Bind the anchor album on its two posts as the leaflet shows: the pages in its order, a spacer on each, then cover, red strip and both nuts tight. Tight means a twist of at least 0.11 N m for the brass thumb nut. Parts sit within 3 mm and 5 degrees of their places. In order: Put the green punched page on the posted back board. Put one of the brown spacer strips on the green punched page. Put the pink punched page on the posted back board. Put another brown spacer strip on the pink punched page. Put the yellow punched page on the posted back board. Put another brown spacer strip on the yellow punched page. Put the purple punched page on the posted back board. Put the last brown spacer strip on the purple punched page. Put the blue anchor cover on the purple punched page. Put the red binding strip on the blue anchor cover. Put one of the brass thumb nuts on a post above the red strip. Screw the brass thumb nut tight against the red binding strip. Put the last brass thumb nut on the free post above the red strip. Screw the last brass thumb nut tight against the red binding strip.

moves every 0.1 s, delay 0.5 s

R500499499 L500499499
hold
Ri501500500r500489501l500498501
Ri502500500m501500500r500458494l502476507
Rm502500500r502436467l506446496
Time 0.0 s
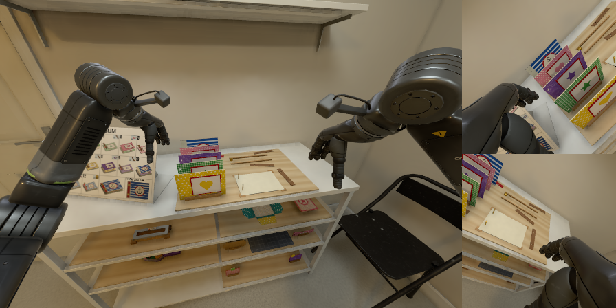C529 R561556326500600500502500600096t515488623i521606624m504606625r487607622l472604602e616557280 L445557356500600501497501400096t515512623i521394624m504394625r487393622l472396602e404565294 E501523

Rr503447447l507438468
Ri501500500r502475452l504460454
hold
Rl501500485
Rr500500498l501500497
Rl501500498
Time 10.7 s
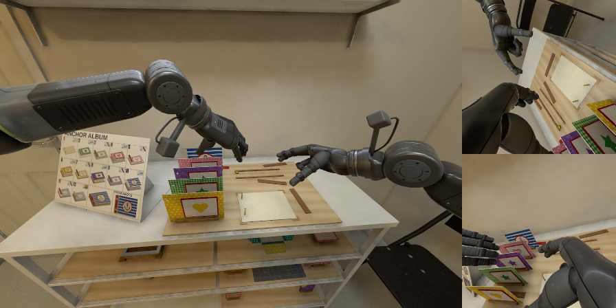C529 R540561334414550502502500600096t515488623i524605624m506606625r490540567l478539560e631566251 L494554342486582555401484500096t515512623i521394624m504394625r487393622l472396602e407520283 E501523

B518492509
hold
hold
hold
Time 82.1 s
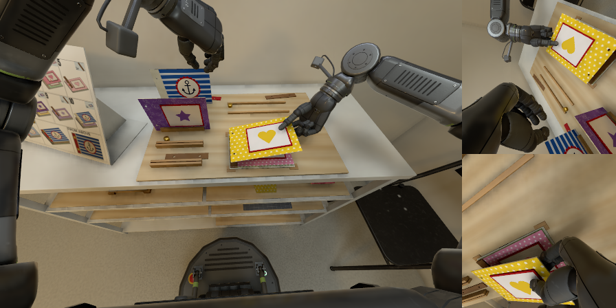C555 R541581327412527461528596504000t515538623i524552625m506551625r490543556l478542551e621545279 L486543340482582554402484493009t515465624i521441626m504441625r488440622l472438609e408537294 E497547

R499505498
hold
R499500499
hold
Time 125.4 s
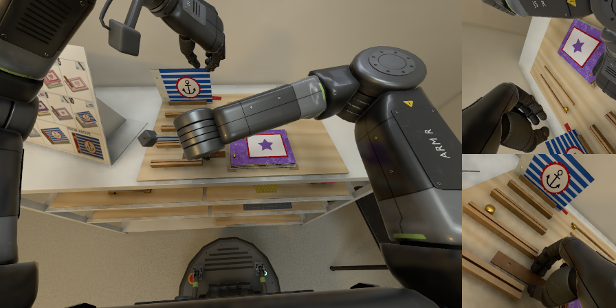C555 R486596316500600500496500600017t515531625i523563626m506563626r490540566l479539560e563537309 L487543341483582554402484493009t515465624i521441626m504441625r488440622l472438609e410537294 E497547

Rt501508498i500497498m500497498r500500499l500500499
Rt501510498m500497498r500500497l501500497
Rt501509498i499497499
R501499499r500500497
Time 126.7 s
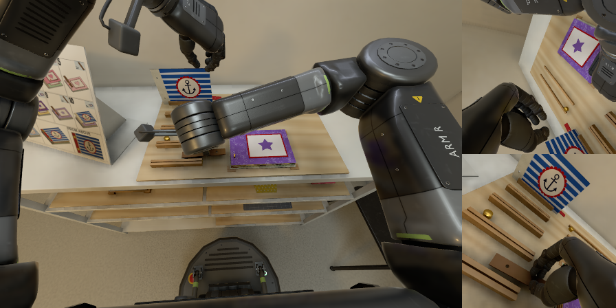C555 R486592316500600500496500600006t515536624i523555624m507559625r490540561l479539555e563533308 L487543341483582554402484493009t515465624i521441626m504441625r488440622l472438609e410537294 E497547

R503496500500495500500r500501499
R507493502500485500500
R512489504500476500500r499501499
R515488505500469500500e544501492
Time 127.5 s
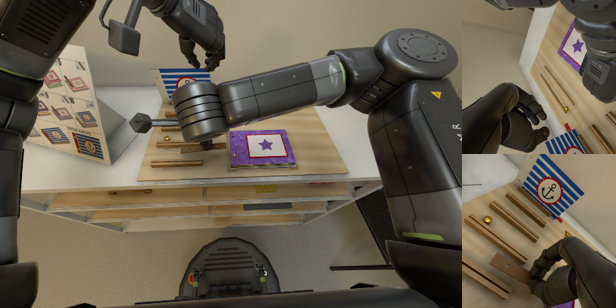C555 R488586316501600500486500599006t515536624i523554624m507559625r490541558l478541552e568531307 L487543341483582554402484493009t515465624i521441626m504441625r488440622l472438609e410537294 E497547

R516497506500465500500
R517499506500465500500
R517503506500464500500t500504499i500499500m499496499
R516505505500465500500e510517496
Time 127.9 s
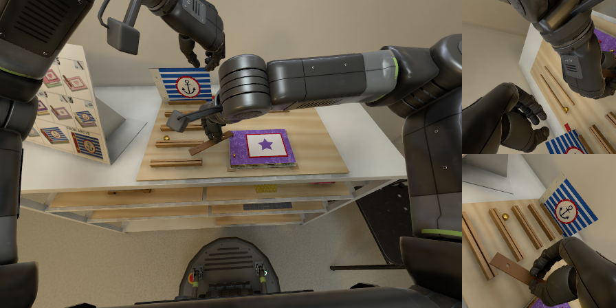C555 R493581318501600500444500583006t515536624i523554624m507559625r490542557l478541552e585532303 L487543341483582554402484493009t515465624i521441626m504441625r488440622l472438609e410537294 E497547

R513508504500469500500t499497502i501501501m500500501r501498509l501498507e504516499
R510512503500477500500t499499502i501498501m500497501e502515500
R506513501500486500500t499500502
Rt500504500i500496500m500496500
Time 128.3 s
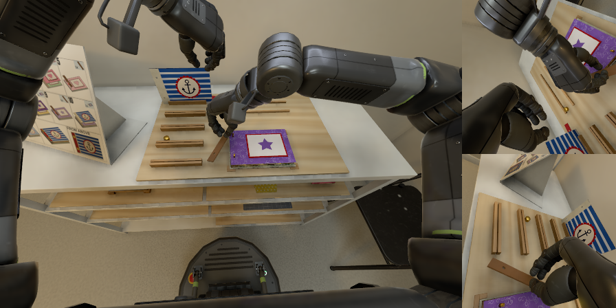C555 R500579322501600501411501546001t516539623i523554624m506556624r490542557l478541552e597539299 L486543341483582554402484493009t515465624i521441626m504441625r488440622l472438609e409537294 E497547

Rt500502500i500499500m500499500l500500501
Rt501506498i499497499m500497499r500501499l500500499
Rt501508497i499496498m500496498r500500497l500500497
R500500499i499496499
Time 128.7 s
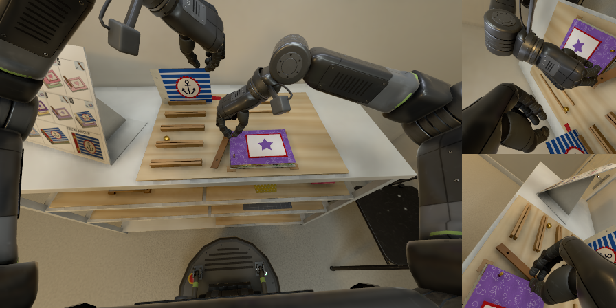C555 R505583324501600501400500506002t515538624i524555625m506555625r490540564l479539557e600546298 L486543341483582554402484493009t515465624i521441626m504441625r488440622l472438609e409537294 E497547

Rr500500497
Rr500500497l501501498
Rl501501498
Rr499500497l500501498
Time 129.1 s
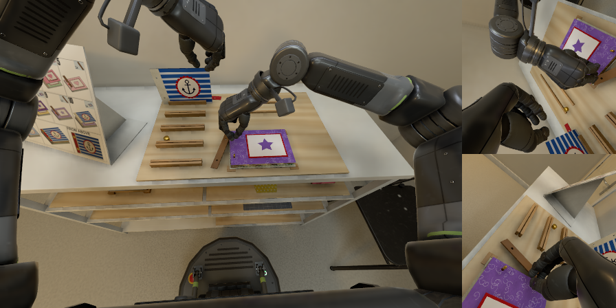C555 R506585325500600501400500501000t515541624i524551625m506551625r491540566l479539559e600547298 L486543341483582554402484493009t515465624i521441626m504441625r488440622l472438609e409537294 E497547

Rr499500497l500500498
R499500499r500501498l500500498
Rr500501498l500501498
R499497498r500501499
R498483496500501500500t500503499i500499499m500499499r500500501l500500501
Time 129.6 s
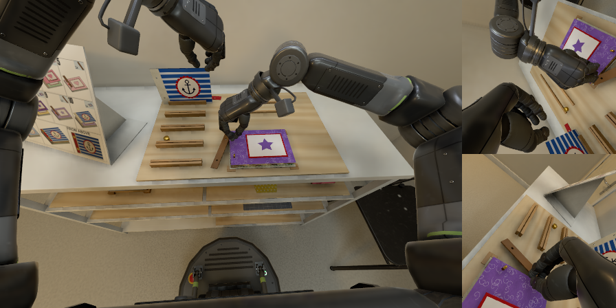C555 R506585324500600501400500501000t515542624i524551625m506550625r491540561l479540555e600547298 L486543341483582554402484493009t515465624i521441626m504441625r488440622l472438609e409537294 E497547

R494472493500505500500t500499500i500502500m500503500r500499504l501499504
R482485483500516500500t500491500i501511501m500510500l501497505
R470508473500525500500t500496500i500504500m500505500l500499505
R470525472500524500500t500492501i500508500m500508501r500500502l500499504
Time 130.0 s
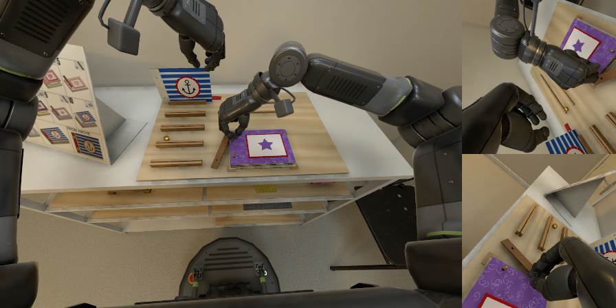C555 R506585324501600501400501501000t515542624i524551625m506550625r490541558l479541552e600547298 L486543341483582554402484493009t515465624i521441626m504441625r488440622l472438609e409537294 E497547

R477526479500518501500t500494501i500505500m500506501r500500502l500500502e486498507
R488518488500510501500i500506500r500500502l500500501
Rt500497500r500500502
R501501498r500500502
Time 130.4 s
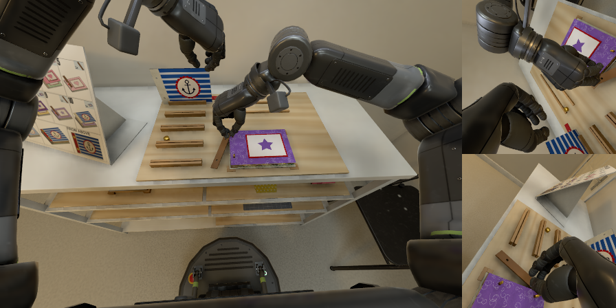C555 R501580320501600500401501515003t515538624i524556626m506556625r490540562l479539556e599543298 L486543341483582554402484493009t515465624i521441626m504441625r488440622l472438609e409537294 E497547

hold
hold
R501508499500497500500
R503517500500495500500
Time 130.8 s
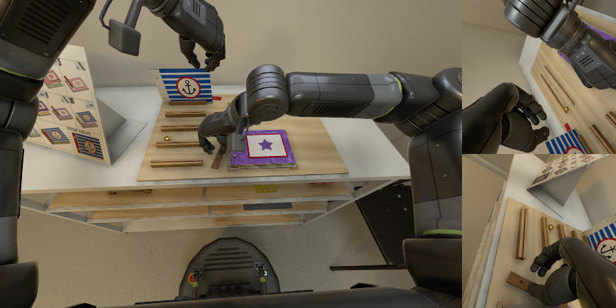C555 R493589313500600501407500536016t515532625i524562626m506563626r490540564l479539559e594541301 L487543341483582554402484493009t515465624i521441626m504441625r488440622l472438609e410537294 E497547

R503519500500496500500
R501514500500498500500
R500507499
hold
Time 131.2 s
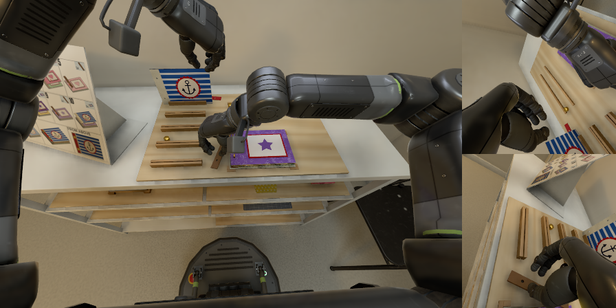C555 R494589313500600501407500536017t515531624i524563625m506563626r490540566l479539559e594542301 L486543341483582554402484493009t515465624i521441626m504441625r488440622l472438609e409537294 E497547

hold
R500501499t500503499i499499499m500498499
Rt501508498i499497499m500496498r500501499l500500499
Rt501509498i499496499r500500497l501500497
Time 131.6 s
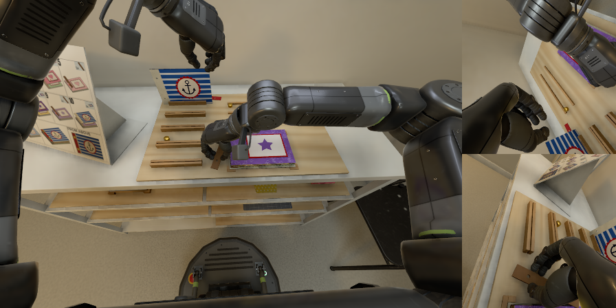C555 R494596313500600500405500531018t515530625i524563625m506564626r490540566l479539559e595546301 L486543341483582554402484493009t515465624i521441626m504441625r488440622l472438609e409537294 E497547

hold
Rr500500497
Rr500500497l501500498
Rl500500498
Rr500500497l500500498
R500496499
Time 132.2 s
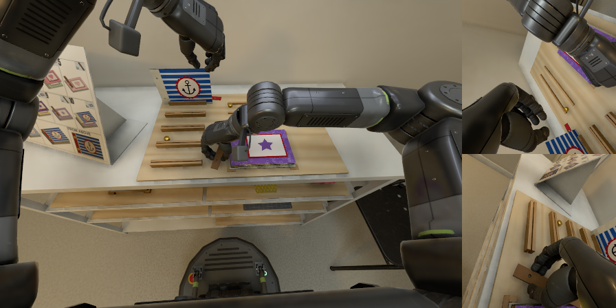C555 R494596313500600500405500531018t515530624i523563625m507563625r490540565l479539558e595546301 L486543341483582554402484493009t515465624i521441626m504441625r488440622l472438609e409537294 E497547

R500490499l500501498
R500482499r499501498
R500474499
R499475499m500498500l500501499
Rr500502499
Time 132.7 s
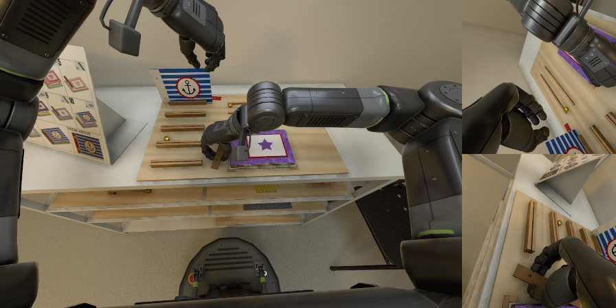C555 R494596313500600500405500531018t515530624i523563625m507563625r491540560l479539555e595546301 L486543341483582554402484493009t515465624i521441626m504441625r488440622l472438609e409537294 E497547

R500496499t500504499
Ri500498500m500497499l500501500
hold
hold
